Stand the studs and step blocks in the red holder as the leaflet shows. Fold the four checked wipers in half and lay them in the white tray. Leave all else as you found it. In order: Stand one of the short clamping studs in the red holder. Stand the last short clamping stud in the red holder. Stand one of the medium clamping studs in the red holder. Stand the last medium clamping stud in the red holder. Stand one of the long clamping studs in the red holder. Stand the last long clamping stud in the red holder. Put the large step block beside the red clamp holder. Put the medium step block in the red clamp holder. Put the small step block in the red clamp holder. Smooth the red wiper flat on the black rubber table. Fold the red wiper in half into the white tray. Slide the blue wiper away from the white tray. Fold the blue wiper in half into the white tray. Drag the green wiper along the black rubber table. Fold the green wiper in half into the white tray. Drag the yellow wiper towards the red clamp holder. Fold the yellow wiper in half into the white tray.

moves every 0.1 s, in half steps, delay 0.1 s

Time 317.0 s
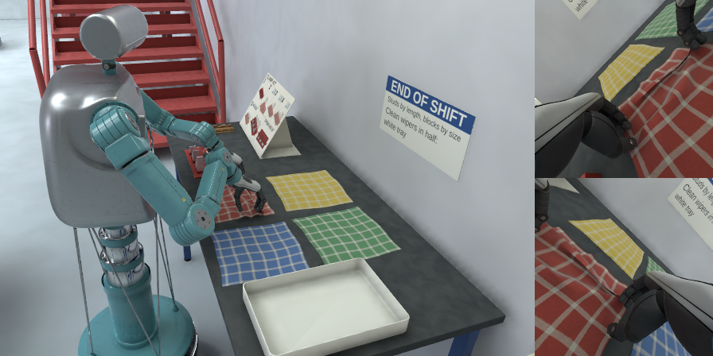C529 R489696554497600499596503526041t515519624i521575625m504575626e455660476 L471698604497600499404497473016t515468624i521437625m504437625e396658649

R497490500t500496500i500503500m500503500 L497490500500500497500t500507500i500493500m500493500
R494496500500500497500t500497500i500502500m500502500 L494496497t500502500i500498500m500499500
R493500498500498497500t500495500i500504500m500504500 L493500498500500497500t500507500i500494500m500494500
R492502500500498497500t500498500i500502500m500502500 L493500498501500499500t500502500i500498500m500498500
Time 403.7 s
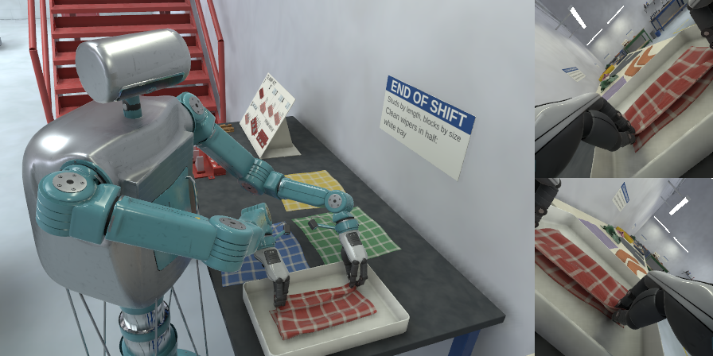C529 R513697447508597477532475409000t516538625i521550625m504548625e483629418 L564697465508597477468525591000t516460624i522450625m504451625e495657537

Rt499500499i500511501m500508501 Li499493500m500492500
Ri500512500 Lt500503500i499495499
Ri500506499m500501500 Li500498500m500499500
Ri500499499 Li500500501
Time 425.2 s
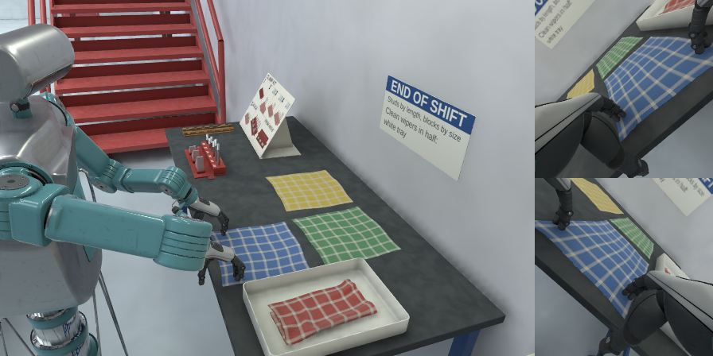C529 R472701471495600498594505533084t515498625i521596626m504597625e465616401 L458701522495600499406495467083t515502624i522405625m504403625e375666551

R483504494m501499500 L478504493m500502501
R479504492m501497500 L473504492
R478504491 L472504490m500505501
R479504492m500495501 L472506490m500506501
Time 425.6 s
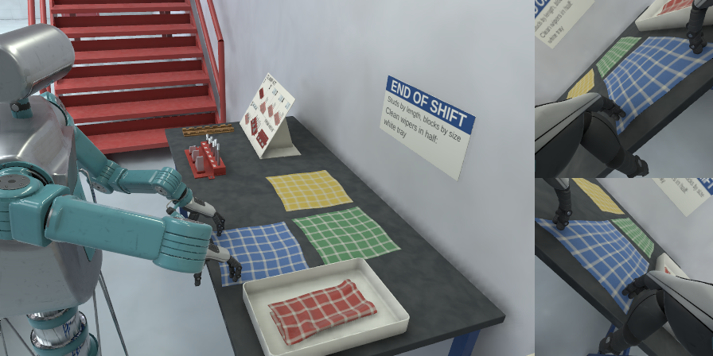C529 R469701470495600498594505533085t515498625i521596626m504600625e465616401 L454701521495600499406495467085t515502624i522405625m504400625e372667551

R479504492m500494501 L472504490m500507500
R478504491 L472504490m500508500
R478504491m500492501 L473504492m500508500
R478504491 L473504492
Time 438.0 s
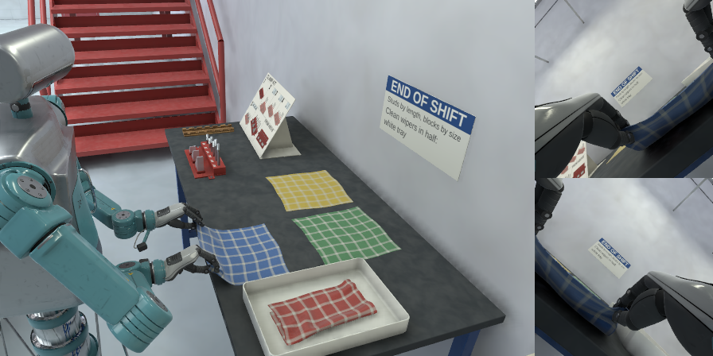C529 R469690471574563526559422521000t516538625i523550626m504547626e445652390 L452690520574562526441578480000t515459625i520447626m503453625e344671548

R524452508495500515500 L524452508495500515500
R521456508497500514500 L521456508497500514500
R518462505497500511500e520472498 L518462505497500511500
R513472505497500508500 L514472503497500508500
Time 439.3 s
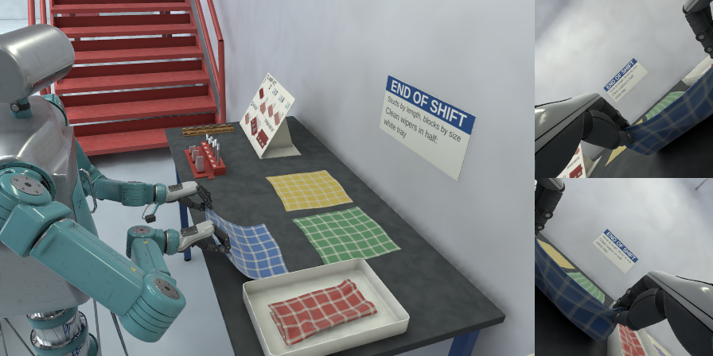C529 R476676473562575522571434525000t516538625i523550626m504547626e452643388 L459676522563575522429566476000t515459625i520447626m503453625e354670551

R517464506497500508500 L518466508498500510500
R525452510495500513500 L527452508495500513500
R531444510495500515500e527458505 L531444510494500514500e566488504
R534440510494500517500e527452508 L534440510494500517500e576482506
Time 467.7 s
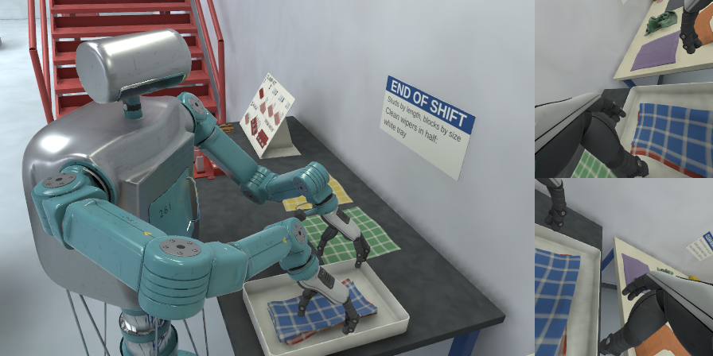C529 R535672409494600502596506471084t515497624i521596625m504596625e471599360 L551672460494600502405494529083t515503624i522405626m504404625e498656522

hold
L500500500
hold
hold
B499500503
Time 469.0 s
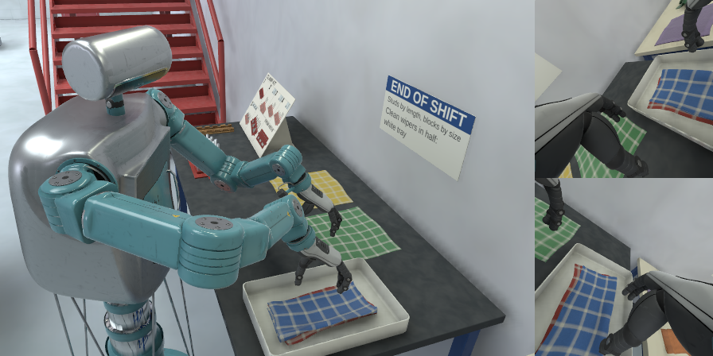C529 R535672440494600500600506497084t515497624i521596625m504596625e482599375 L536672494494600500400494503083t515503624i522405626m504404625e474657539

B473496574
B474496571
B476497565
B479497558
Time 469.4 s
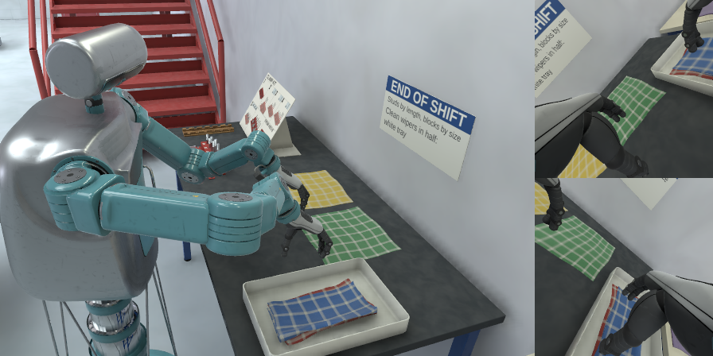C529 R527672468494600499598506518084t515497624i521596625m504596625e489599393 L516672521494600498402494481083t515503624i522405626m504404625e445657552

B482498548
B487499536
B492499523
B496499510
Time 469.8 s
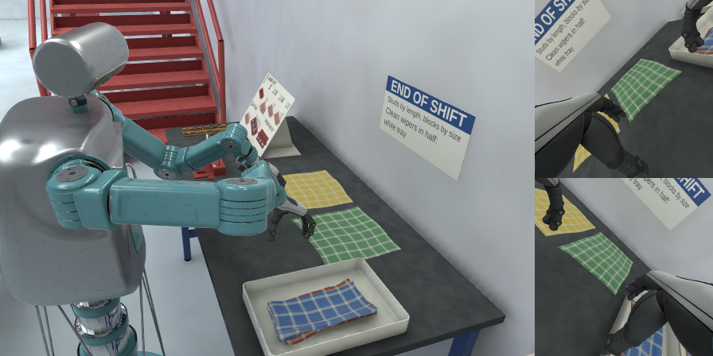C529 R519672484494600498595506531084t515497624i521596625m504596625e492599406 L502672534495600498405494468083t515503624i522405626m504404625e425657556

hold
hold
hold
hold
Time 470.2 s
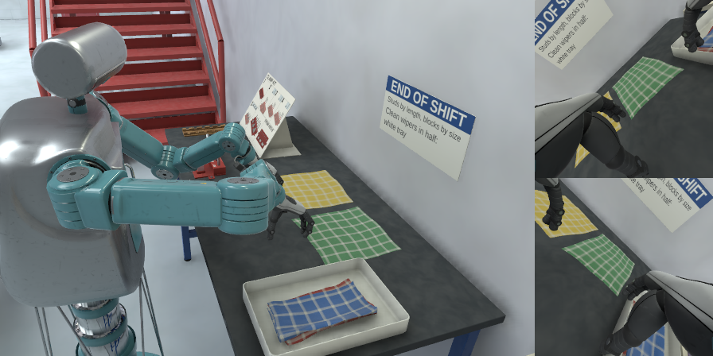C529 R519672485494600498594506532084t515497624i521596625m504596625e492599408 L501672535494600498406494468083t515503624i522405626m504404625e422657556

hold
R507506502 L507506502
R518514505 L518514505e505490512
R532526511 L531526510e509484516
R545536516 L543536515e514484506
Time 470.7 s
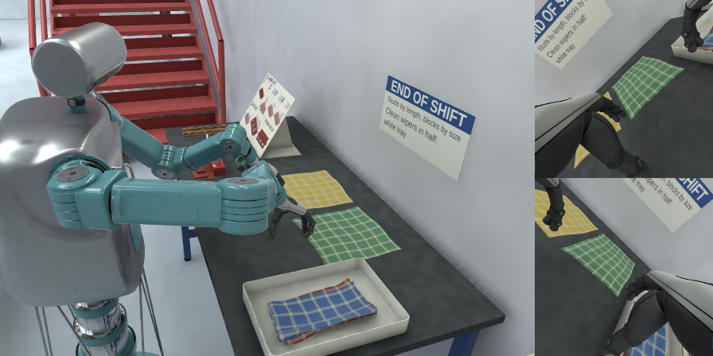C529 R520673485494600498594506532084t515497624i521596625m504596625e492600408 L502673535494600498406494468083t515503624i522405626m504404625e423656557

R553544519 L550542516
R556544519 L553544516
R556544519 L553544516
R556544519 L553544516
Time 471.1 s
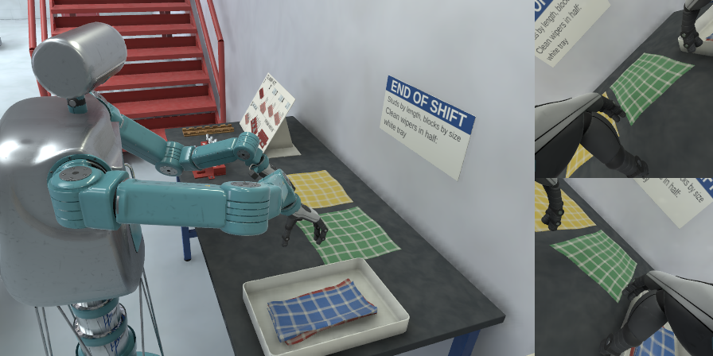C529 R530682489494600498594507532084t515497624i521596625m504596625e492606415 L512682539494600498406493467083t515503624i522405626m504404625e426653556

R554544518 L553544516
R550542516 L550542514
R539538513 L541536512
R528532510 L527532508
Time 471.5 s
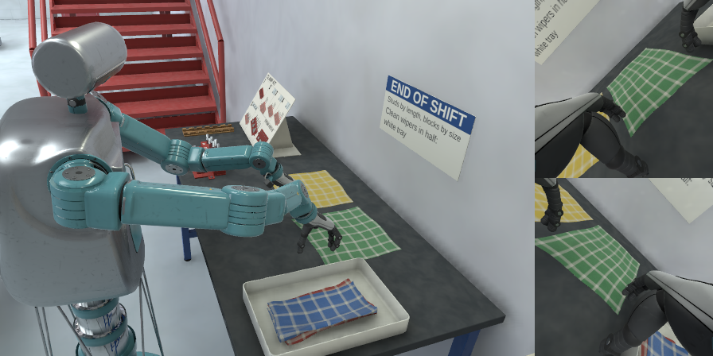C529 R542691493494600498594507532084t515497624i521596625m504596625e491614425 L523691542494600498406493467083t515503624i522405626m504404625e432649552

R518526505 L515526505
R511524503 L508524503
R507522502 L507522502
R503520503 L506520500
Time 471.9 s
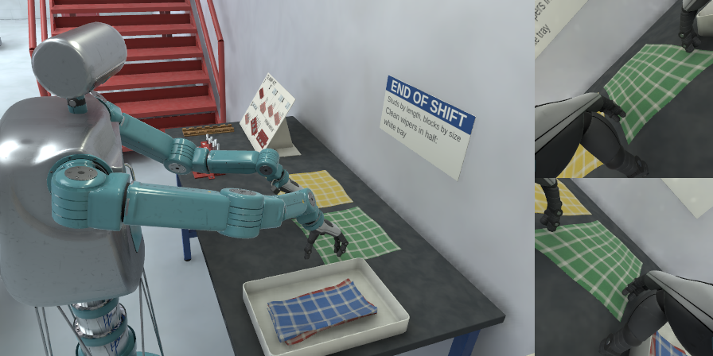C529 R546697494494600498594506532084t515497624i521596625m504596625e489619430 L527697544494600498406494467083t515503624i522405626m504404625e435647549

R504514502 L504514502
R503510500 L504510502
hold
hold
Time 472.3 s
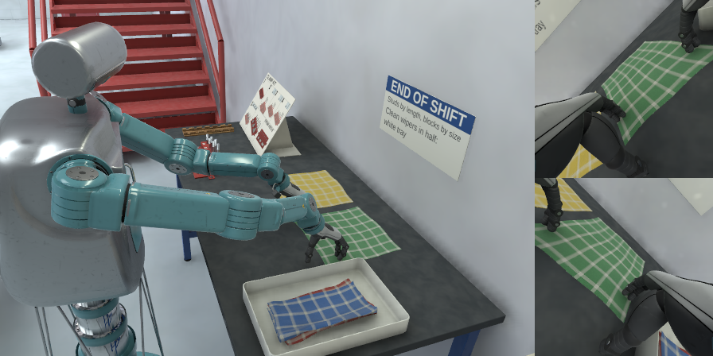C529 R547700494494600498594506532084t515497624i521596625m504596625e488621432 L528700544494600498406494468083t515503624i522405626m504404625e436646548

hold
R500500500
R500504500 L500504500
R500506500 L500506500
R500506500 L499506499
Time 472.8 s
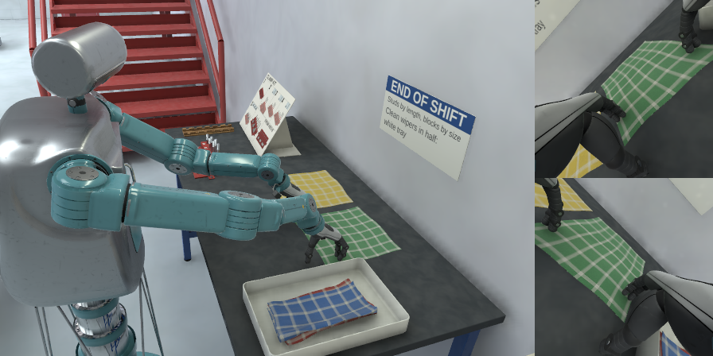C529 R547701494494600498594506532084t515497624i521596625m504596625e488622433 L529701544494600498406494467083t515503624i522405626m504404625e436646547

R500506500 L497506500
R500506500 L500508500
R500508500 L500508500
Rm501501500 L500510500m501501501
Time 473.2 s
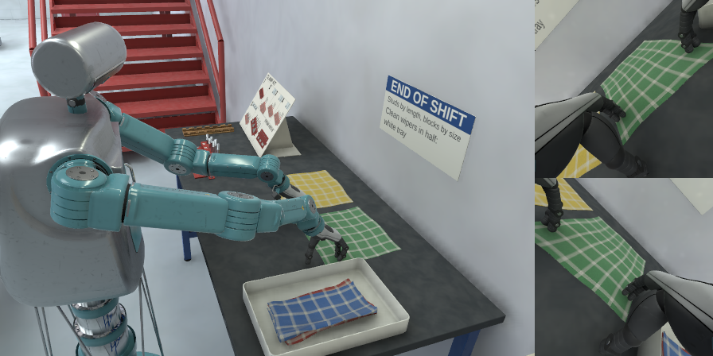C529 R547701494495600498595506532083t515497624i521596625m504595625e488622433 L528701544495600498406495467084t515503624i522405626m504403625e436647547

R499506499m501502500
L497508500i499499500
Rm501502501
hold
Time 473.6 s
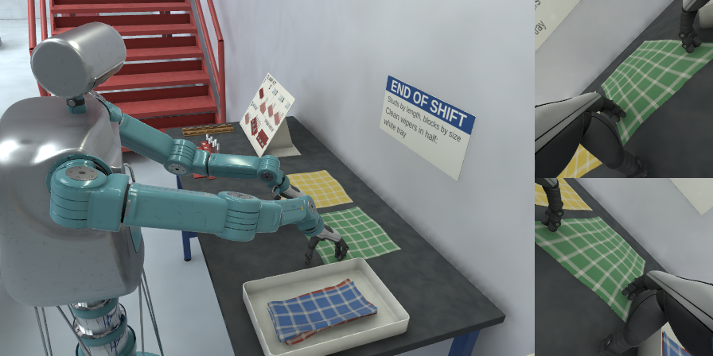C529 R547701494495600498595505532083t515497624i521596625m504595625e488623433 L529701544496600498406495467083t515503624i521404626m504404625e436647547

R497506500m501503501
R496508498 L496508498
R493508498 L492508497i501500500
R489506497 L489508497
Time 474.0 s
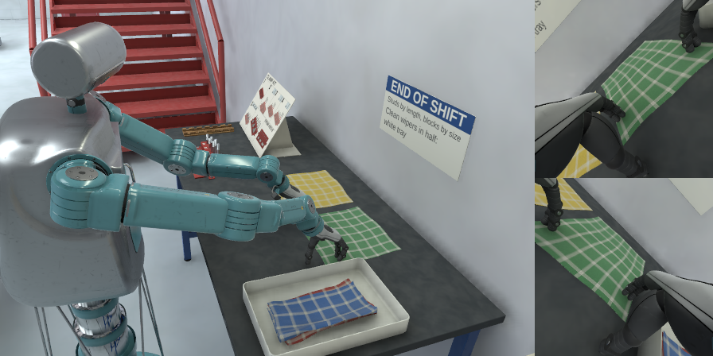C529 R547701494495600498595505532084t515497624i521596625m504596625e488622432 L528701544496600498406496467084t515503624i521404626m504403625e435647548

R483506494 L485508495
R478506493 L478508493m500505501
R471506492m501497501 L469508490
R462506488m500493501 L464508487m500508501
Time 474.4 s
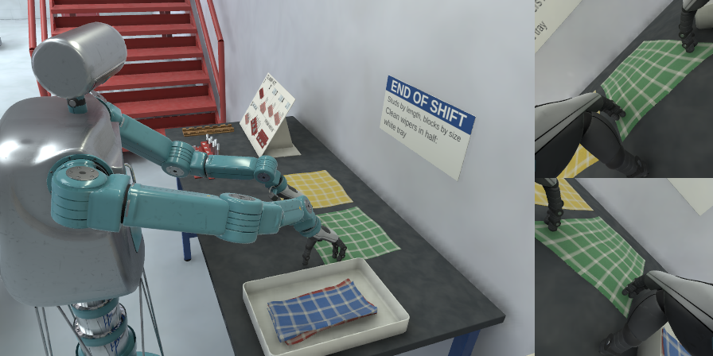C529 R544701493496600498595505532088t515497624i521596625m504603625e489621428 L525701543496600498406496468086t515503624i521404626m504399625e432651549

R460506485m500491501 L461508487m500510501
R457506485m500490501 L459508488m500510501
R457506485m500489501 L457508488m500510501
R457506485m500489500 L457508488m500510500
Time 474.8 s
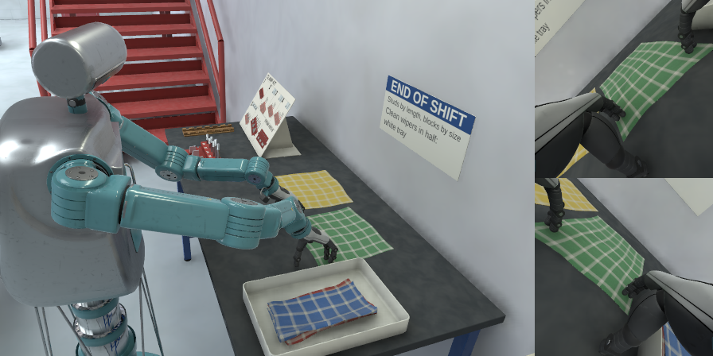C529 R537701491496600499595505532087t515497624i521596625m505601625e490620423 L519701541496600498405496468085t515503624i521404626m504401625e427655551

R457506485 L458508487
R458506484m500492500 L458508487
R458504484 L458506487
R457506485 L458506487
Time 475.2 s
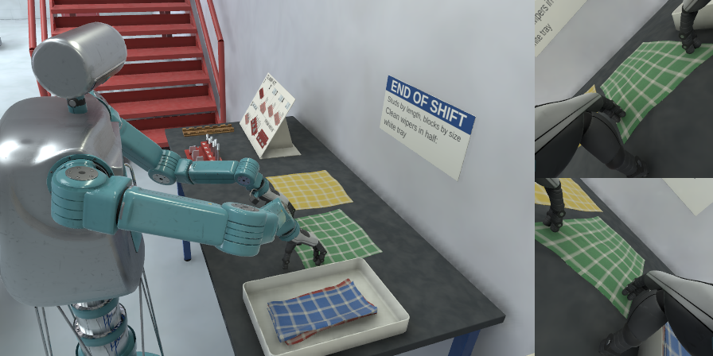C529 R529701489495600499595505532083t515497624i521596625m505595625e490620417 L511701538496600498405496468083t515503624i522404626m504405625e420659553

R457506485m499496500 L458506487
R457506485 L459508488m500504500
R458506484m499497500 L459508488
R457504485 L458506487m500503500
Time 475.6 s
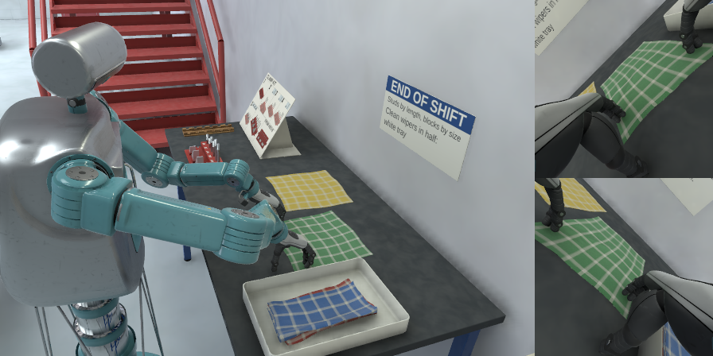C529 R521701486495600499594505532083t515497624i521596625m504594625e490620413 L504701535496600498406496468083t515503624i522404626m504406625e414663554

R460504485m500497501 L460506485
R464506487 L465508489m500503501
R471506489m501497501 L472508490
R478506491 L478508493
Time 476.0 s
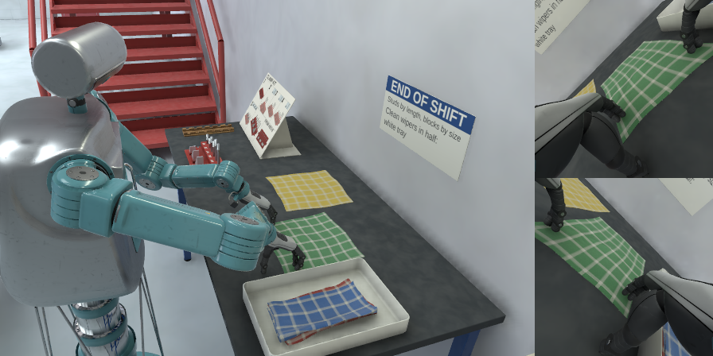C529 R514701483495600499594505532084t515497624i521596625m504596625e490621409 L496701533496600498406496468083t515503624i522404626m504405625e409666555

R485506495m501496500 L485508495
hold
Lm500507500
Rm500495500
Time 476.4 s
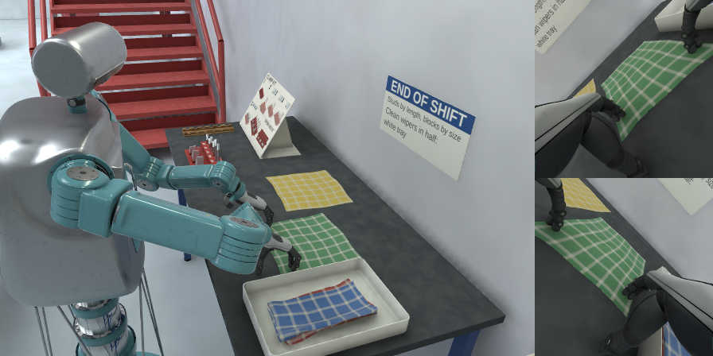C529 R511701482495600498595505532084t515497624i521596625m504597625e490622408 L494701532496600498406496468084t515503624i522404626m504403625e407666555

hold
R496506498 Lm500507500
B499500500
B491500500
B476500500
Rm500493501 Lm500508501 B460500499
Li499501500 B451500499
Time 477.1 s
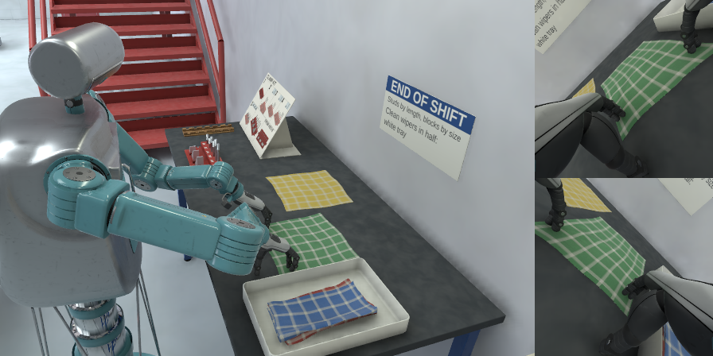C529 R508701481495600498595505532086t515497624i521596625m504599625e485621406 L491701531496600498406496468085t515503624i522403626m504402625e403666554

Rm500491501 B452501500
B462501500
B478500500
Rm500496500
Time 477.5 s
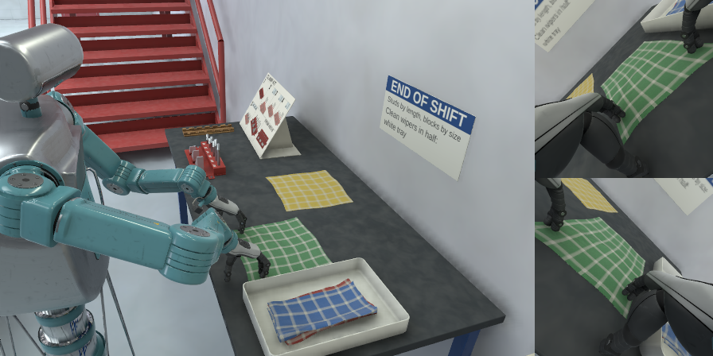C529 R488701474495600498595505532083t515497624i521596625m504594626e467622400 L471701524496600498405496468083t515503624i521404626m504406625e384666547

Rm500497500 Lm500504501
Rm500498500 Lm501503501
Rm500502501 Lm501499501
Rm500504501 Lm501497501
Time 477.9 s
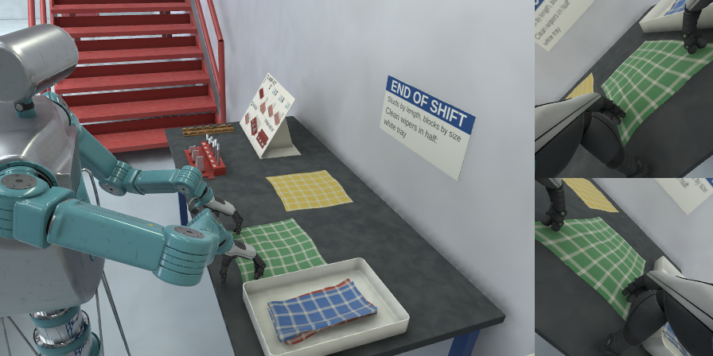C529 R487701474495600498595505532081t515497624i521596625m504589625e465622399 L470701524496600498406495468080t515503624i521404626m504411625e383666547

Rm500505501 Lm501496500
Rm500506501 Lm501495500
Rm500507501 Lm501494500
Rm500508500 Lm500493500
Lm500493501
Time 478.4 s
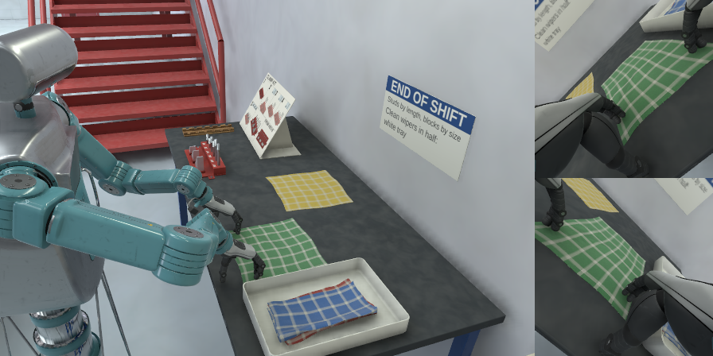C529 R486701474495600498595505532082t515497624i521596625m504591626e465622399 L469701524496600498406495467081t515503624i521404625m504409625e383666547

R503502500500500500500m500509500 L503502500500500500500m500492501
R503502500m500509500 Li501500500m500491501
R503504500m500508500 L501506501m500492500
R496504498 L494506500
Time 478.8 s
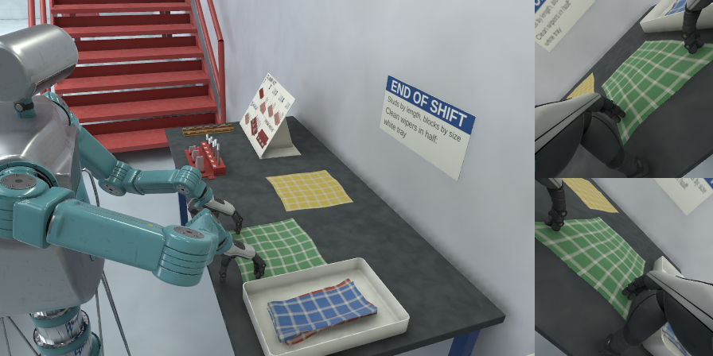C529 R486701474496600498595505532084t515497624i521596625m504597625e465622399 L469701524496600499406496467083t515503624i521404625m504405626e383666547

R490504495 L489506497m500493499
R482506492 L482506495
R475504490m500501500 L473506492m500498500
R468504489m500497500 L469504490
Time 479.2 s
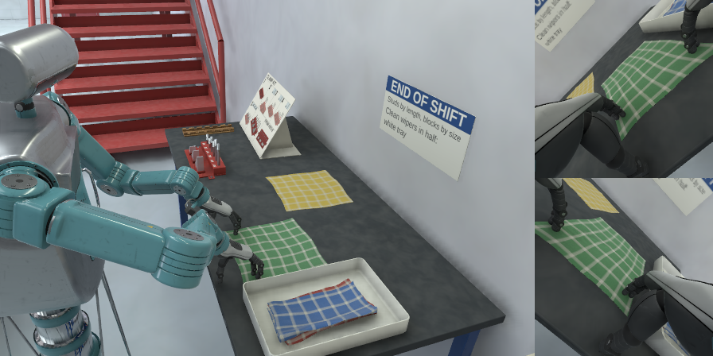C529 R483701473496600499595504532089t515497624i521596625m504605625e465622398 L466701523497600499406496467088t515503624i521404625m504396625e380668547

R465504489m500493501 L466504490m500505501
R465504489m500492501 L466506490m500508501
R467504487m500491501 L468506489m500509501
R467504487m500490500 L467506487m500510501
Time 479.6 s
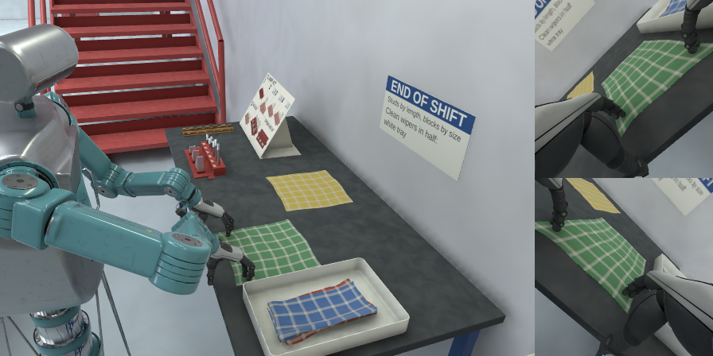C529 R477701471496600499595504532087t515497624i521596625m504602625e464623396 L461701521497600499406497467088t515503624i522404625m504396625e376669547

R467504487m500490500 L465506489m500511501
R465504489 L465506489m500511500
R465504489m500493501 L465506489m500511500
R467504487 L465506489
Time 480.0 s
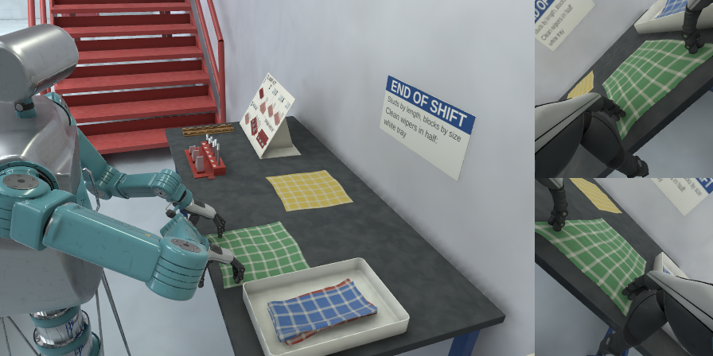C529 R471701469496600499595504532084t515497624i521596625m504596625e463625394 L454701518497600499406497467084t515503624i522404625m504403625e372670547

R467504487 L466506490m500508501
R467506487 L466506490
R467504487m499496500 L465506489m500506501
R471504489 L471506489
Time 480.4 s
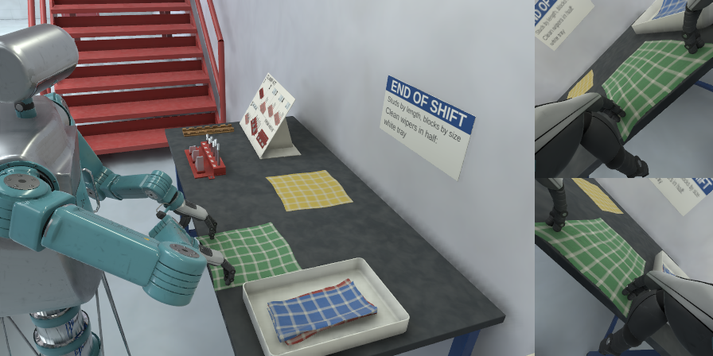C529 R464701466496600499595504532084t515497624i521596625m504595625e462627393 L447701516497600499406497467083t515503624i522404625m504405625e366671547

R476506492 L476506492
Lm500505500
R492504497m501496501
hold
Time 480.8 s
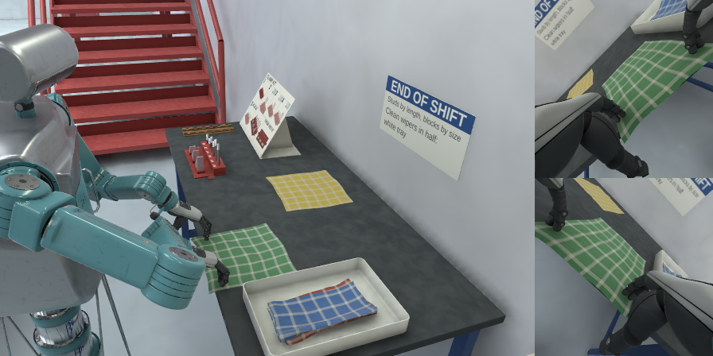C529 R461701466496600499595504532084t515497624i521596625m503596625e462628392 L445701515497600499406497467083t515503624i522404625m504405625e364672547

hold
Lm500504501
L496506498
hold
L496508498
R496506498m501494500 Lm500504500
R493506498 L493508498
R490506498 Lm500503500
R489504497 L492506497
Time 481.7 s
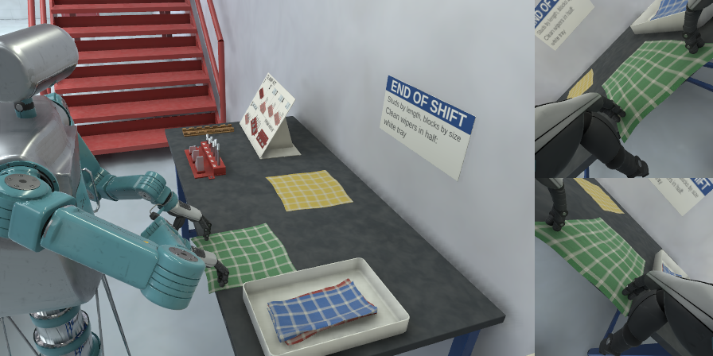C529 R461701465496600499595504532084t515497624i521596625m504597625e462628392 L445701515497600499406497467084t515503624i522404625m504404625e364672547

R489504497 L492506497
R492506497
R493506498
Lm500506501
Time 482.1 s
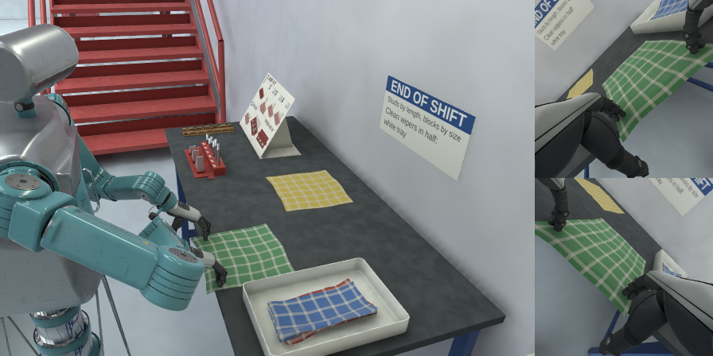C529 R460701465496600499595504532084t515497624i521596625m505596625e462629392 L444701515497600499406497467084t515503624i522404625m504403625e363672547

Rm500494501
hold
Rt501502500i500499500m500496501 Lt501498500i500502500m500503501
R496502498t501504500i500498500m500497500 Lt501495501m500502500
R496500498t500502500m499500500 L497502500t500498500
R497496500500500500500t500503500i500498500m500498500 L497498500500500500500t500498500m500501500
R500494500502500496500t500508501i500495501m500496500 L500494500502500496500t500494500i500504500m500503500
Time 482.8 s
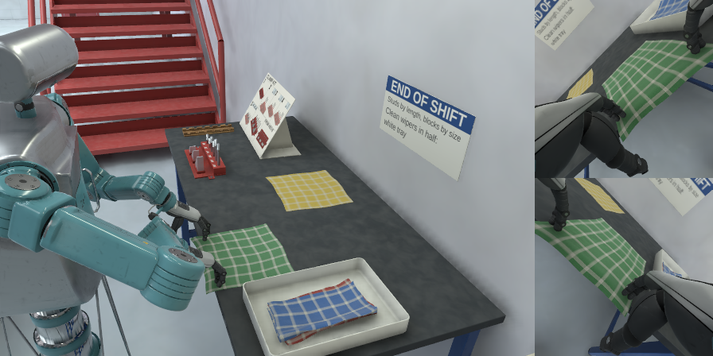C529 R459701465496600498595504532081t515500624i521594625m504597625e462628392 L444701515497600499406496467081t515500625i521406625m504402625e363672547

R500494500506500489500t500503500i500497500m500496500 L500496500503500489500t500497500m500504500
R500500500508500482500t500502500i500496500m500495500 L500500500506500483500t500497500i500505500m500505500
R500506500508500476500t500498500i500502500m500499500 L499506501508500476500m500505500
R500510500508500471500t500504500i500499500m500498500 L497510500510500472500t500498500i500503500m500505500
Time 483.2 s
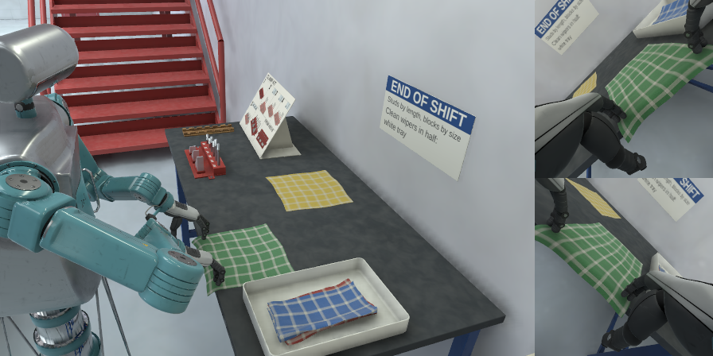C529 R460700465504600502595496532072t515504625i521590626m504593625e461630391 L444701515504600502406504467073t515496625i521410625m504406625e361672547

R499512499510500469500t500501500m500498500e488528511 L497512500510500469500t500499500i500501500m500501500
R499514499510500469500t500503500i500497500m500495500e490528512 L496512498510500469500t500495500i500503500m500501500
R500512500510500469500t500502500i500497500m500495500 L497512500510500469500t500499500i500502500m500502500
R499512501510500469500t500503500i500497500m500495500 L499512501511500471500t500499500i500501500m500501500
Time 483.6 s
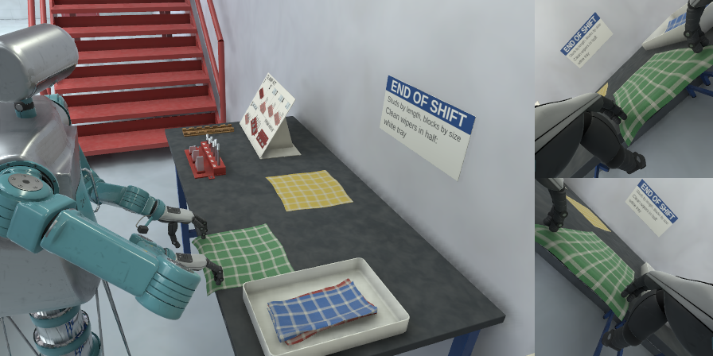C529 R460702465525597508591474531069t515506625i521589626m504590625e459636393 L444703515525596508409526468068t515494625i521412625m504410625e352672548

R500512500511500471500i500497500 L500512500511500471500t500494500i500504500m500503500
R500512500511500471500t500503500i500497500m500496500e470542497 L499512499510500469500t500496500m500504500
R501510501510500469500t500503500i500496500e465548491 L499512499510500469500m500505500
R500510500510500469500t500502500i500499500m500499500e464548493 L500510500510500469500t500498500i500503500m500505500
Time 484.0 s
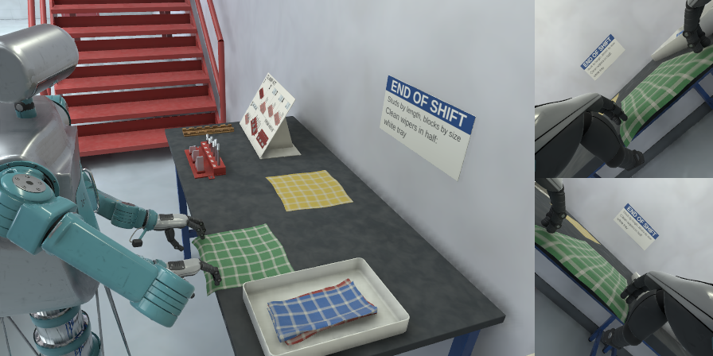C529 R461705466545588516583453528062t515509625i521586626m504585625e454644395 L445705516545588516417548471060t515489625i521416625m504413625e345672547

R503510500510500469500t500507500i500496500m500497500e465542494 L501510501510500469500t499500500i500501500m500501500
R504510502510500469500t500502500m500496500e463540496 L501510501511500471500t500495500i500504500m500501500
R503510503511500471500t500503500i500496500e462538497 L501508501511500471500t500499500i500502500m500502500
R501508501511500471500t500503500e462536500 L503508500510500469500t500498500m500501500
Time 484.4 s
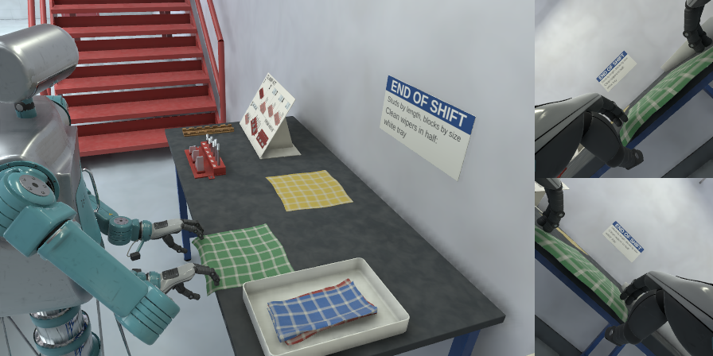C529 R462706466563575521571433524053t515514625i521582626m504581625e446653393 L445707516563575522429566475055t515488625i521419625m504416625e341673545

R503508500510500472500t500500499e465532500 L503506500510500472500t500493499i500505499m500504499
R503508500508498476500e467528500 L503506500508500476500t500501500i500501500m500501500
R503506500506498483500t500499500e475520499 L503504500505500482500t500495500i500503500m500502500
R500502500503500489500 L501502501505500487500t500503500i500497500
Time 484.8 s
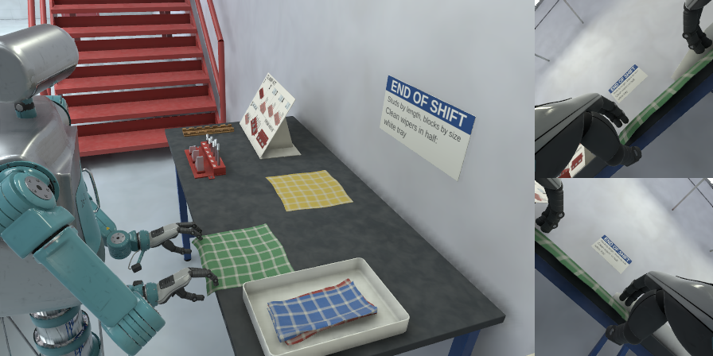C529 R463707466577558527555418519050t515514624i521580626m504579625e438661393 L446707516577558527445582481048t515484624i521423625m504419625e344674543

R500502500 Li500498500
R501500501500500497500 L500502500m500501500
hold
R500500500
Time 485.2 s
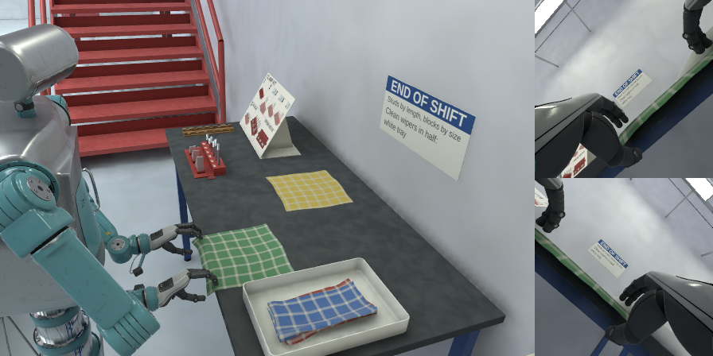C529 R464707466579554527551416518050t515514625i521580626m504579625e437661394 L447708516579554528449584482050t515486624i521421625m504420625e345674542

hold
R501500499 L501498501
R506498500 L504498502
R510494502501500499500 L508496503
R514492503 L513494505500500497500
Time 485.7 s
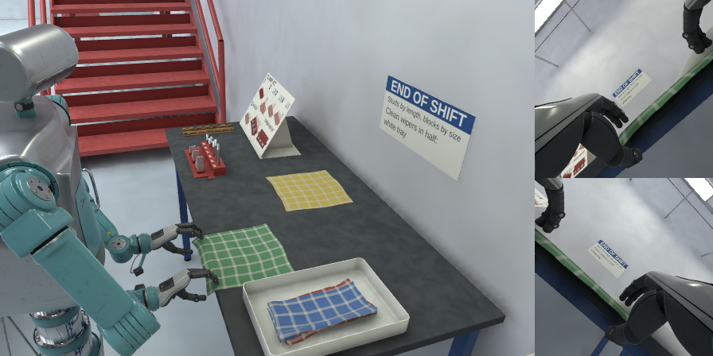C529 R464707467579554527551416518050t515514625i521580626m504579625e437661394 L447707516579554528449584482050t515486624i521421625m504421625e345674543

R517492504 L517492506
R518494505 L518494508
R515492505501500499500t500501500i500499500 L517494506t500499500
R511490503t500506499i500496499m500498499 L511490503t500494500i500503500m500501500
